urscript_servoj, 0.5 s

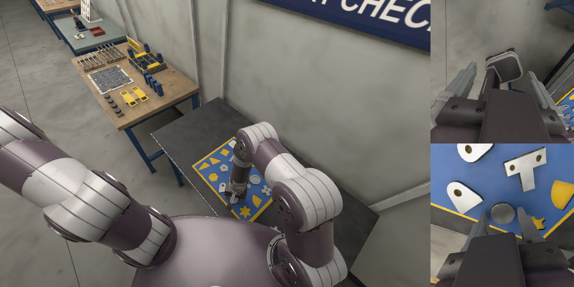R joints -30 37 49 94 23 -1 11, 314 -44 37, 1 0 -100, -8 -100 0, 57. L joints 68 15 31 117 0 17 -11, 168 461 195, 0 0 -100, 84 -54 0, 94. Torso joints 856. Base. Camera 15 12 873, 59 8 -80, 13 -99 0
servoj([-0.5212, 0.6506, 0.8516, 1.6461, 0.4042, -0.0150, 0.1944]) # right
rq_move(100) # right
servoj([1.1912, 0.2654, 0.5331, 2.0502, -0.0086, 0.2902, -0.1847]) # left
rq_move(0) # left
set_torso([0.856])
set_base([0.000, 0.000, 0.0000])

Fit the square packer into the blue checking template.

servoj([-0.5197, 0.6422, 0.6642, 1.8418, 0.4234, -0.0136, 0.1738]) # right
